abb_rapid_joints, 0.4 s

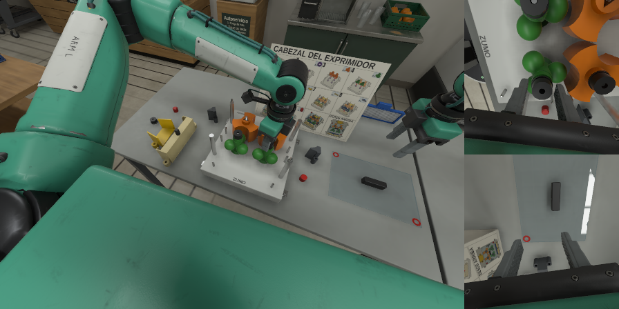R joints 113 62 -112 109 -80 85 -50, 541 -347 999, -1 0 -100, -100 -9 1, 59. L joints 108 19 -106 114 102 -74 162, 454 7 970, 0 0 -100, 95 -32 0, 41. Torso joints 605. Base. Camera 121 20 1383, 51 17 -84, 32 -95 0
T_ROB_R: MoveAbsJ [112.7,61.7,-111.7,109.1,-80.4,85.3,-49.9], vmax, fine, tool0;
T_ROB_R: g_MoveTo 59.1;
T_ROB_L: MoveAbsJ [108.0,19.4,-106.4,114.4,101.6,-74.2,162.4], vmax, fine, tool0;
T_ROB_L: g_MoveTo 40.5;
Set_torso [605.4];
Set_base [0.0,0.0,0.0];

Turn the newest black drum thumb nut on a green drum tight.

T_ROB_R: MoveAbsJ [112.7,61.7,-111.7,109.2,-80.4,85.3,-49.8], vmax, fine, tool0;
T_ROB_L: MoveAbsJ [107.3,19.6,-105.6,114.5,101.2,-75.0,153.0], vmax, fine, tool0;
T_ROB_L: g_MoveTo 5.0;
Set_base [0.1,0.0,0.0];
